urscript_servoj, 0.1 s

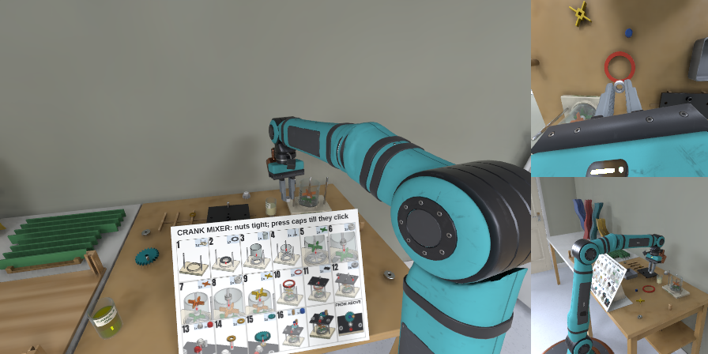R joints -22 6 94 0 91 -3, 633 226 950, -19 -8 -98, -41 91 1, 19. Base. Camera -66 252 1393, 88 6 -47, 7 -100 -1
servoj([-0.3777, 0.1120, 1.6397, -0.0042, 1.5964, -0.0503])
rq_move(211)
set_base([0.000, 0.000, 0.0000])

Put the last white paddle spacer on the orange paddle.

servoj([-0.2974, 0.1901, 1.4956, -0.0291, 1.6634, -0.1214])
rq_move(230)
set_base([0.000, 0.000, -0.0003])
